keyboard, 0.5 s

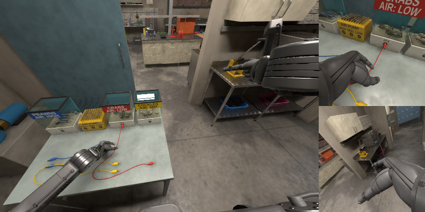R 265 154 348, -28 47 84, 96 10 26, 81, tips 13 -10 103, 18 89 104, 3 90 105, -11 90 102, -24 88 86. L -266 605 298, 60 73 33, 68 -25 -70, 15, tips 13 -20 105, 12 -59 105, 6 -36 62, -8 -34 55, -18 -33 50. Base. Camera 684, 0 68 73, 100 0 0

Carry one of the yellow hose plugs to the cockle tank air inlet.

L> d4 f6 s48 i5 e18 j7
